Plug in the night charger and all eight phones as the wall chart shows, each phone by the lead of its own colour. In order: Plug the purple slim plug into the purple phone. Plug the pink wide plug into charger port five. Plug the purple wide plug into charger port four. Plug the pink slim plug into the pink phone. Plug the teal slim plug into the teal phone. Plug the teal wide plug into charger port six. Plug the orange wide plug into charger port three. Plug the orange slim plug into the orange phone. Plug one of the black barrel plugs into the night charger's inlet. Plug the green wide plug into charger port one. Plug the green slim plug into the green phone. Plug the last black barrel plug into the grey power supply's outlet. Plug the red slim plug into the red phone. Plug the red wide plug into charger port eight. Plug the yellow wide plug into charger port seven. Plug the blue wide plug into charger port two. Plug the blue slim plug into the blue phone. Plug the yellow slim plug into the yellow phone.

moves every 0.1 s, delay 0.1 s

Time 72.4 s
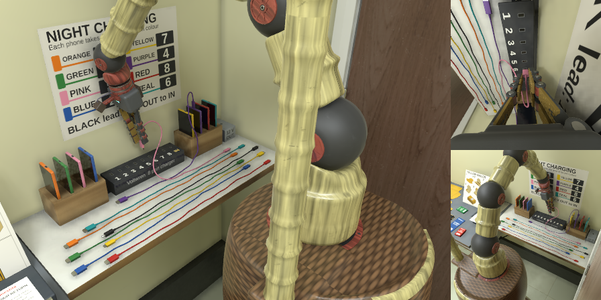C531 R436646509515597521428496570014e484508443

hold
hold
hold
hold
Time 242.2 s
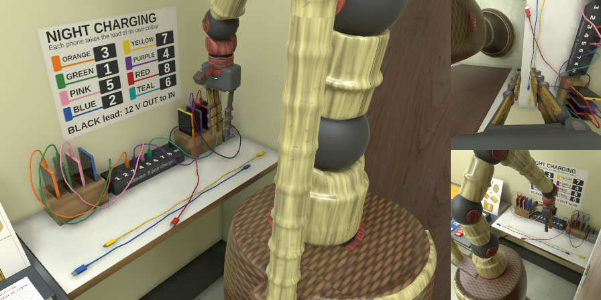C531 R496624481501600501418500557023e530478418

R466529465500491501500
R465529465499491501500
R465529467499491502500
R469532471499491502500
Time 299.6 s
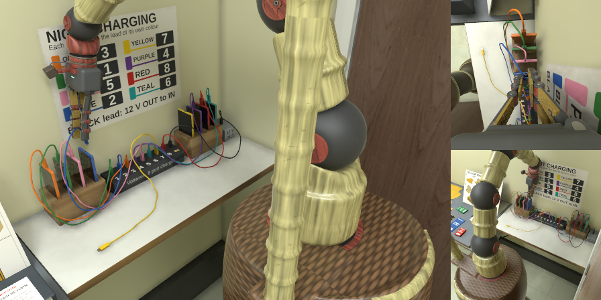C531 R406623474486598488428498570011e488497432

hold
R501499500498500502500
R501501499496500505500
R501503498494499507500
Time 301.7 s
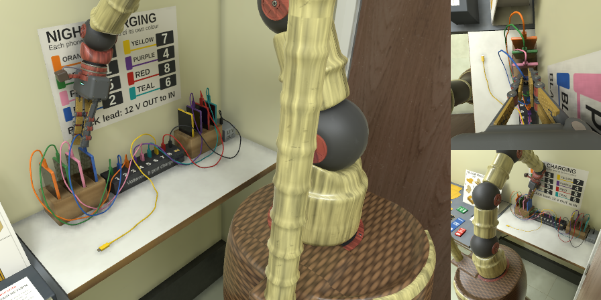C531 R405628474476594477428498569011e488500437

R501504500500500500506
R502500501501500500510
hold
hold
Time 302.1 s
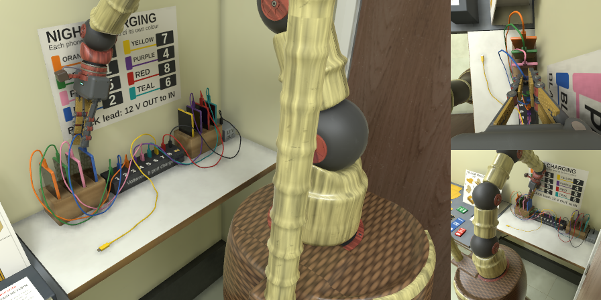C531 R405628474476594477428498569013e488501437

R502497499500500500500
R502496499
hold
R501496499
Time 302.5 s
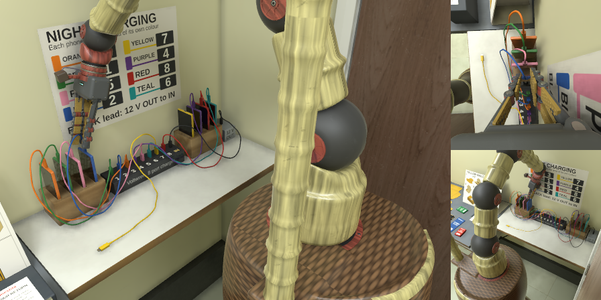C531 R405628474476594477428498569021e488500436

R500483498
R500467496
R501453492
R504450484501500499500
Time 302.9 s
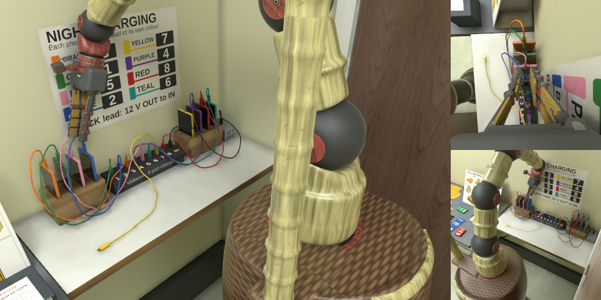C531 R405620473476594478428498569021e490497434

R514464471503500496500
R523482458506500493500
R529496450507500491500
R529499449507500491500
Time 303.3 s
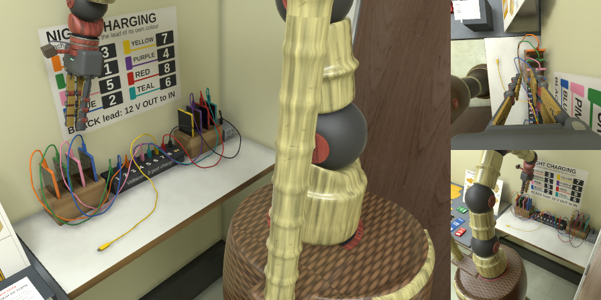C531 R411608460482597484428498569021e498488423

R531502450507500491500
R531504451507500492500
R530512454508500491500
R528522459507500491500
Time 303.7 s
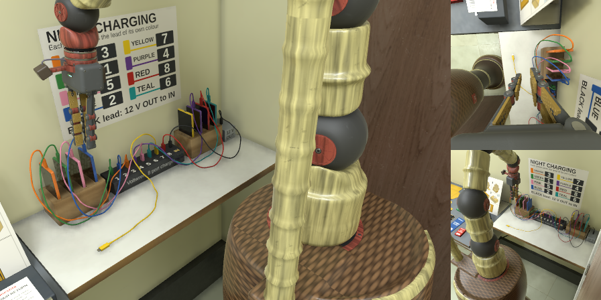C531 R423610440493600494428499569021e506481410

R523538470504500494500
R517548483
R512554495
R508555502
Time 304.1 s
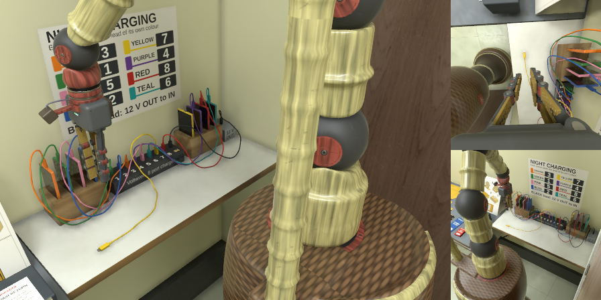C531 R431626429500600500428500569021e504483405

R506554504500500500500
R505550503
R504546501
R503542501
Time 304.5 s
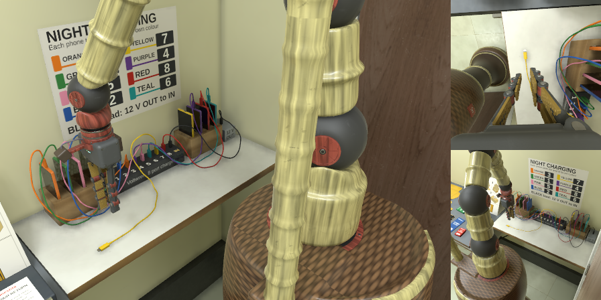C531 R433648430501600500428501569021e491492410

R502536501
R501527501
R501515500
hold
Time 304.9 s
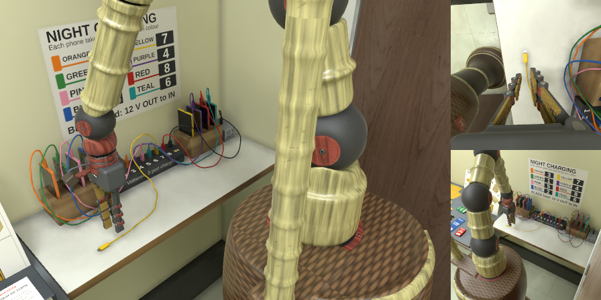C531 R433662430501600500428501569021e482501413

hold
R502498500
hold
R498502498
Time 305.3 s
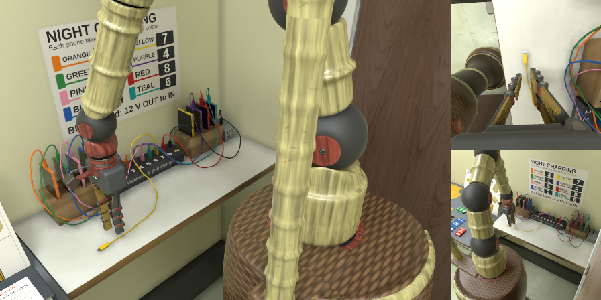C531 R433663430500600500428500569021e482502413

R493507492500498500500
R490511489
R491512489500497500500
R494511493
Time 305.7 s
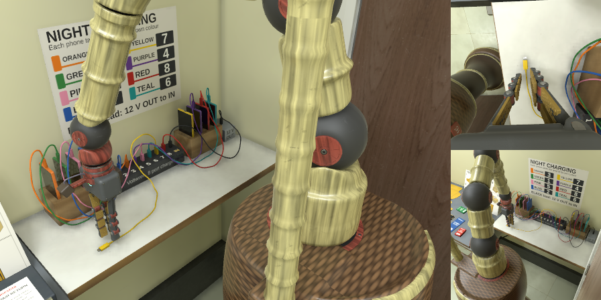C531 R430667427501600500427500568021e478505412

R499510497
R501508500
R501507500
R501505500
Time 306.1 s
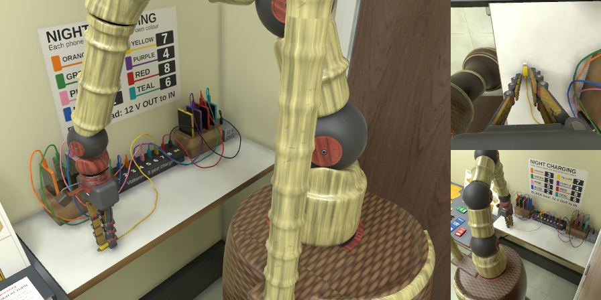C531 R428671426500600500426500567021e475508412

hold
R501501500500500501490
hold
hold
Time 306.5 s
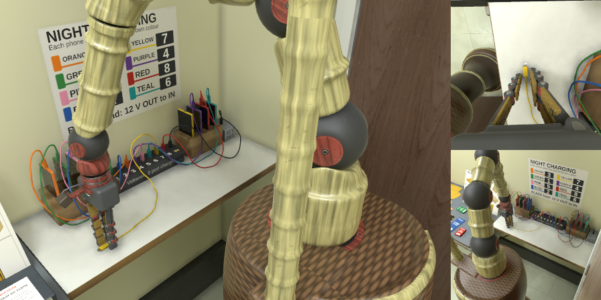C531 R429672426500600500425500567021e474509412

hold
R500501501500500501494
hold
hold
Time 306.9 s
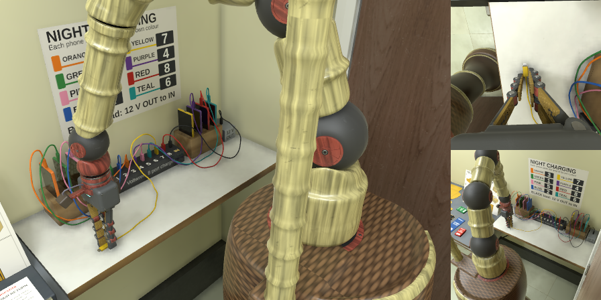C531 R429672426500600500425500567012e474509413

hold
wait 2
R501498500500500500500
hold
hold
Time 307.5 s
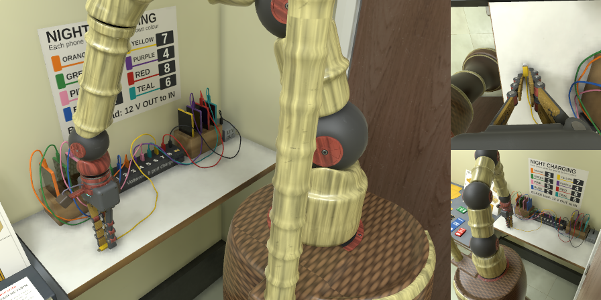C531 R429672426500600500425501567011e474509413

hold
R502498500500500501505
hold
R501498500500500500500
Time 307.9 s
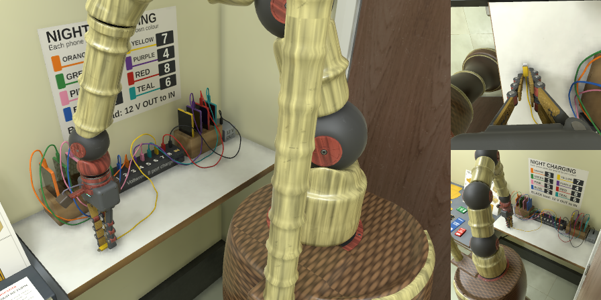C531 R429672426500600500425500567012e475509413

hold
hold
hold
R502499500500500500493
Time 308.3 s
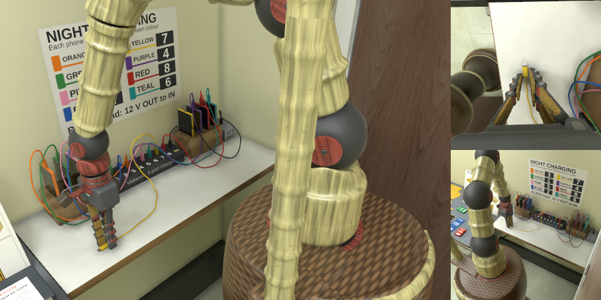C531 R429672426500600500425500567017e475509412

hold
hold
R501499500500500500504
hold
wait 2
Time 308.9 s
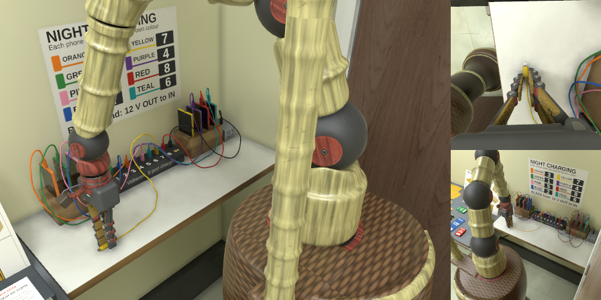C531 R429672426500600500425500567011e474509412

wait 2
R505485504
R508471508
R511456514500500501500
R513451519501500500500
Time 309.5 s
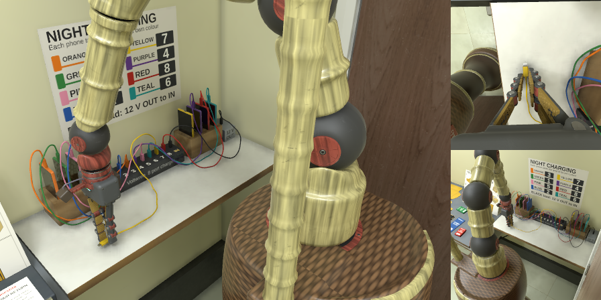C531 R430667428500600500425500567012e478505413

R510452529504501499500
R506459538508502497500
R502467547511502496500
R499471551512502496500
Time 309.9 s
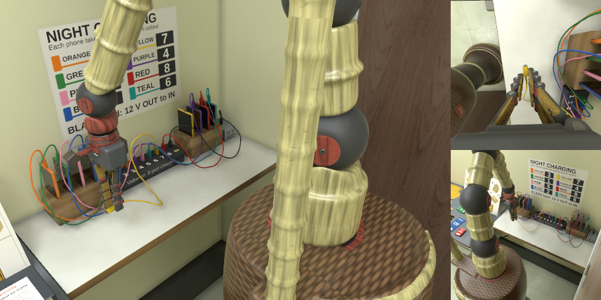C531 R434649438500600505426497567012e490494413

R499474553513502496500
R497475552514503497500
R492479548516503496500
R486485541517503496500
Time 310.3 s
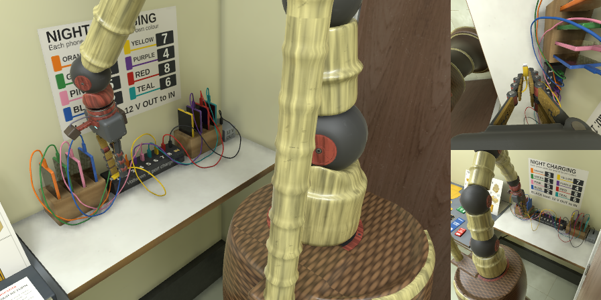C531 R432638459505598520428489569012e493492415

R479493533519503495500
R474497526519503496500
R473500516517502496500
R475499506513502498500
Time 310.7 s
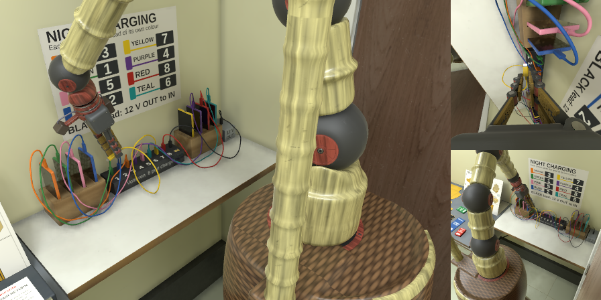C531 R424635473513590542430478568012e485498416

R482498497507501499500
R489496492
R495494492
R498492493
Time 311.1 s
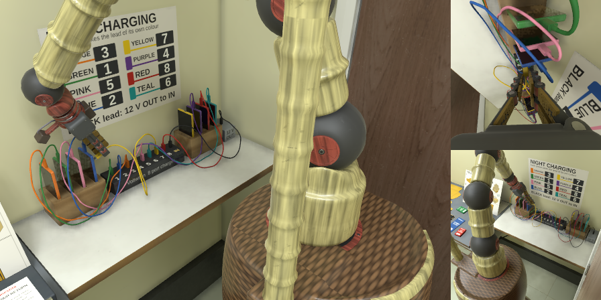C531 R416635473516584552431472567012e478503414

R499490494498499502500
R498490494496498504500
R498491494493497507500
R499493495490496510500
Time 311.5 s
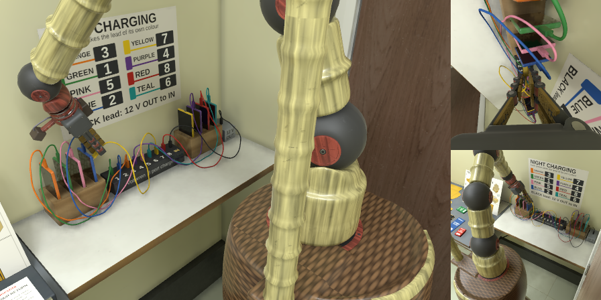C531 R415632471513586550431472566012e480501412

R499495496487495512500
R500495498487495512490
R502489502492497508500
R506481506
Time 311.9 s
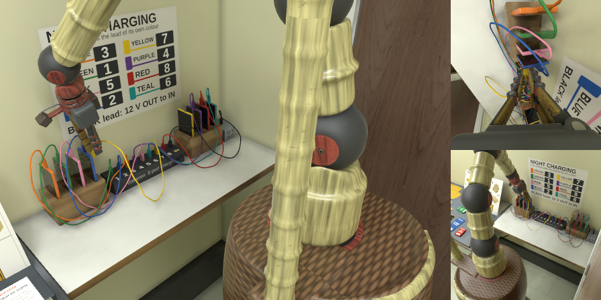C531 R414630469497593536430472566012e488495414

R511474512499500500500
R517473519499500498500
R525480530498500496500
R532491539498501495500
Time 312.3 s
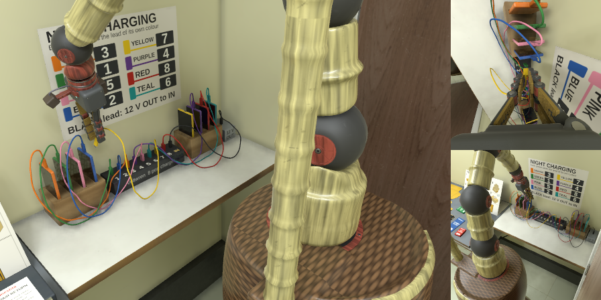C531 R417622474494594533430472566011e495490415

R534498544498501495500
R534499545499501495500
R535498544499500495500
R535498543499500495500
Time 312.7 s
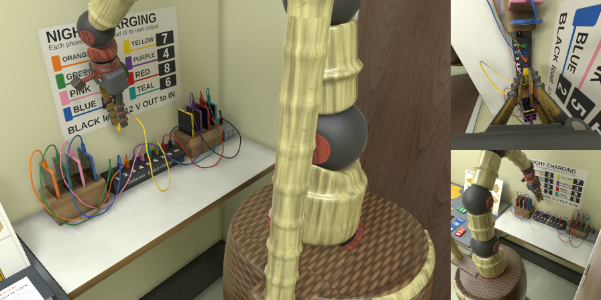C531 R430620491501595530429479568011e499489423

R535498543499500495500
R535498543499501494500
R535499543499501494500
R534498544499500495500
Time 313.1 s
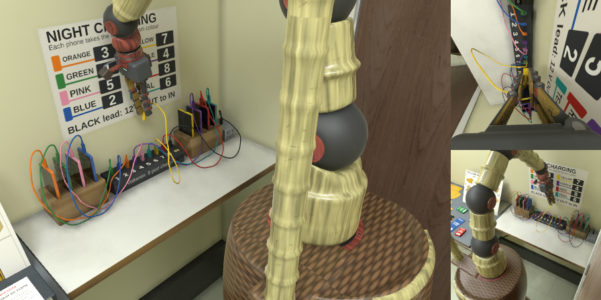C531 R444620508508596527428486568011e501491432

R534498544499500495500
R535498543499500495500
R535500542499501494500
R532500540499501495500
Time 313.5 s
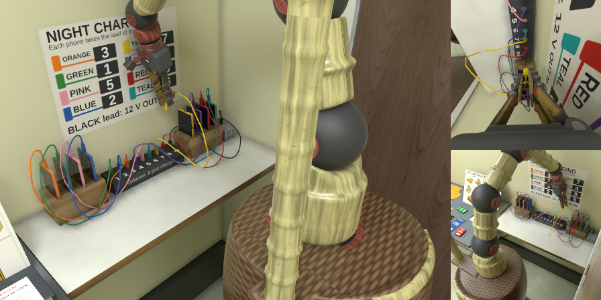C531 R457620526514596525428493569011e503494442

R523504530500500496500
R515508518
R507506506
R502501501
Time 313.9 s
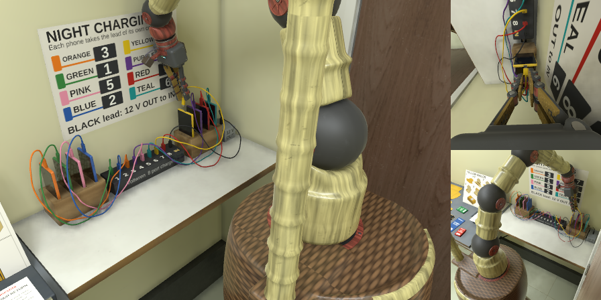C531 R467622539519595523428498569011e504499450

R500498498500500500500
hold
hold
hold
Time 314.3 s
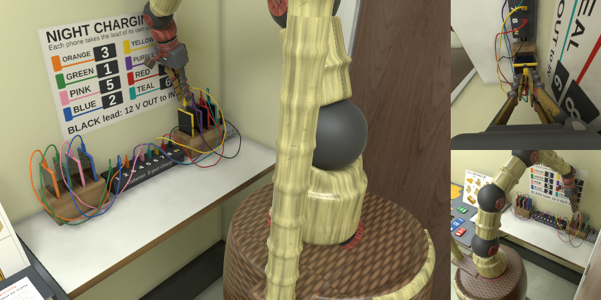C531 R467623540520595523428498569011e504499450

hold
R500500498503500497500
R499502497506501494500
R498504496508501492500
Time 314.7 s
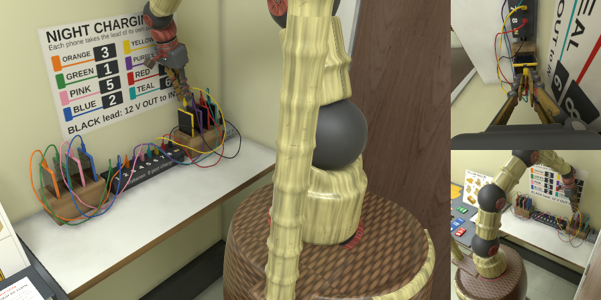C531 R467623540521595524428498569011e504499450

R498503496508500492500
R499501497
R500500498
R502502499
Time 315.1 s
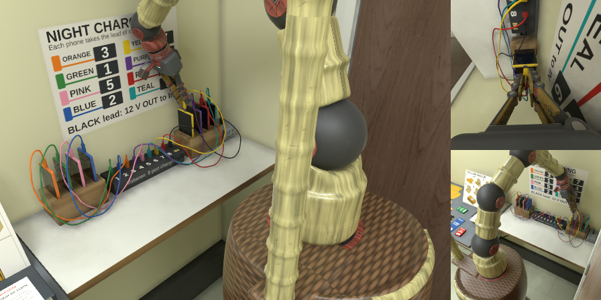C531 R466625539530590533428498569011e499501448

R502505499500500500500
R501507499
R500506499
R500505499
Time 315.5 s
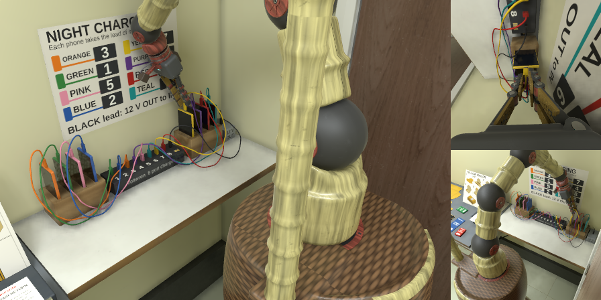C531 R467626538530589533428498569011e499502449

hold
hold
R501505499
R501507499
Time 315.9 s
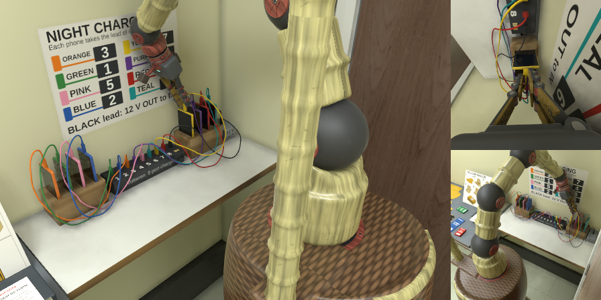C531 R467627538530589534428498569011e498503449

hold
hold
hold
R501506499
R501507499500500501514
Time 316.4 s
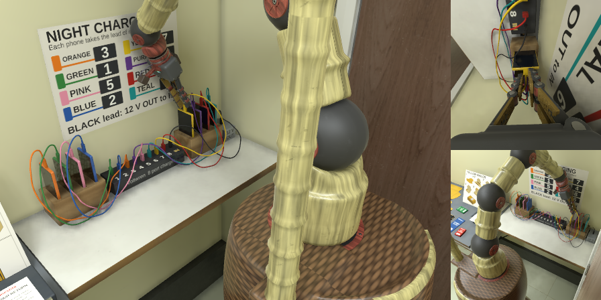C531 R466628539530589534428498569011e498503449

R501505499500500501506
R501501499499500500510
R500501499499500500500
hold
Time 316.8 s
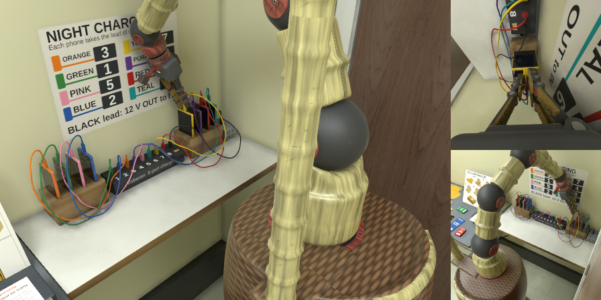C531 R466628539531589533428499569013e498503450

R502498498
R502494497
R498485494
R493475491
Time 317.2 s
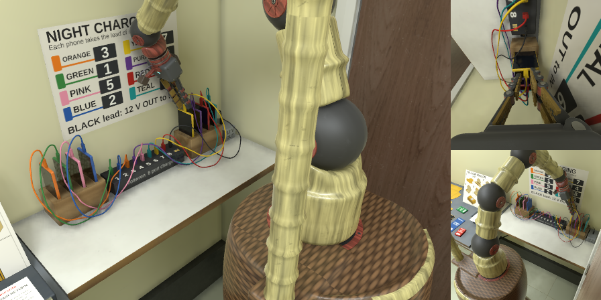C531 R466628538530589533428499569021e498503449

R490467489
R492466486
R498464482
R506464475499500500539
